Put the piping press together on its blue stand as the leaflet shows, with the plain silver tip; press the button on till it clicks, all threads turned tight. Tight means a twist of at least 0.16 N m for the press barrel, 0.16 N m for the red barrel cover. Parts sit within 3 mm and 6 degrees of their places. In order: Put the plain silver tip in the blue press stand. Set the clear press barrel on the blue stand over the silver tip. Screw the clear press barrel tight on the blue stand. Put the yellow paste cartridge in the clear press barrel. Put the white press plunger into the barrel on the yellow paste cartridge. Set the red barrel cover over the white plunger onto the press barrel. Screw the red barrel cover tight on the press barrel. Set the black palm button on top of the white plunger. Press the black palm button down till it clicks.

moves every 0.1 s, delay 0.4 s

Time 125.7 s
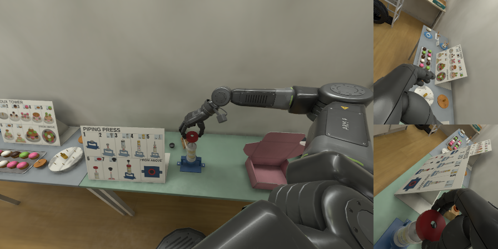C542 R506609348500600500400500498052t515515624i524582625m506581625r490542556l478542551e599549320 L373538303493543590596477518096t515512623i521394624m504394625r487393622l472396602e391500189 E472542

R500506499
R499505500
R499506500
R499506500e499498501
R500506499
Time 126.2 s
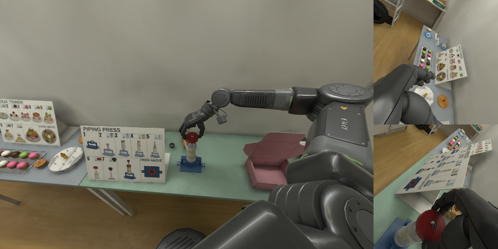C542 R506611348500600500400500498052t515515624i524582625m506581625r490542556l478542551e599550320 L373538303493543590596477518096t515512623i521394624m504394625r487393622l472396602e391500189 E472542

R500505500
R500505500
R500505500
R500505499
